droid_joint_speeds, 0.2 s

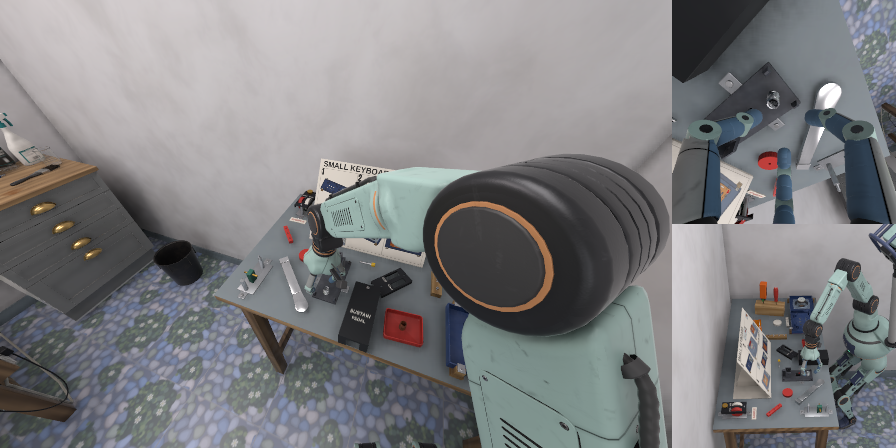R joints -28 21 100 0 41 -66, 444 259 66, 10 14 -99, -5 99 13, 56, tips 0 -36 147, 31 18 147, -31 18 146. Torso joints 211. Base. Camera 59 209 617, 75 0 -66, 0 -100 0

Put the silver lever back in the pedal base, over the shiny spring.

[-0.37, 0.64, -1.17, -0.29, 0.92, -0.39, 0.57, 0.000, 0.000, 0.000, 0.000, 0.000, 0.000, 0.000, 0.000, 0.000, 0.000, 0.000, 0.000, 0.00]
